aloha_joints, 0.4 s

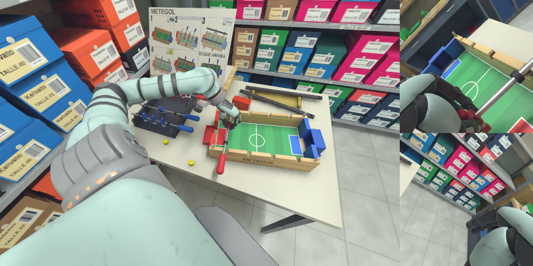R joints 127 79 -103 115 -115 75 -137, 502 -214 327, 0 0 -100, 100 0 0, 81, tips 13 -10 103, 18 89 104, 3 90 105. L joints 20 75 -19 116 112 -68 -8, 408 283 93, -5 -3 -100, -52 85 0, 7, tips 13 -29 104, 18 -49 105, 2 -49 105. Torso joints 253. Base. Head 48 49. Camera 104 59 551, 35 49 -80, 74 -67 -9
[0.355, 1.309, -0.337, 2.022, 1.962, -1.194, -0.143, 0.09, 0.013, -0.029, 0.104, 0.018, -0.049, 0.105, 0.002, -0.049, 0.105, 2.219, 1.387, -1.800, 2.014, -2.013, 1.310, -2.384, 1.00, 0.013, -0.010, 0.103, 0.018, 0.089, 0.104, 0.003, 0.090, 0.105, 0.253, 0.000, 0.000, 0.000, 0.833, 0.849]

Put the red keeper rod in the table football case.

[0.317, 1.288, -0.353, 2.033, 1.855, -1.131, -0.085, 0.00, 0.017, -0.064, 0.083, 0.016, -0.024, 0.091, 0.004, -0.036, 0.098, 2.219, 1.387, -1.800, 2.014, -2.013, 1.310, -2.384, 1.00, 0.013, -0.010, 0.103, 0.018, 0.089, 0.104, 0.003, 0.090, 0.105, 0.253, 0.000, 0.000, 0.000, 0.833, 0.849]
